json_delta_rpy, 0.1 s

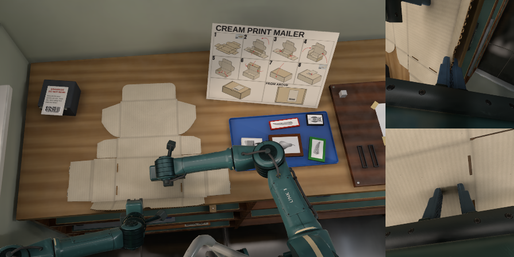R 467 39 17, 18 -3 -98, -19 -98 0, 30. L 381 163 51, 53 -9 -84, -82 18 -54, 3. Base. Camera 94 60 1298, 37 -11 -92, -27 -96 0

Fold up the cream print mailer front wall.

{"right": {"position": {"x": 0.4, "y": -6.1, "z": 12.2}, "rotation": {"roll": 1.3, "pitch": 0.1, "yaw": 0.3}, "grip": 0.45}, "left": {"position": {"x": 2.7, "y": 0.0, "z": 0.2}, "rotation": {"roll": 0.7, "pitch": 2.9, "yaw": 0.1}, "grip": 0.00}}
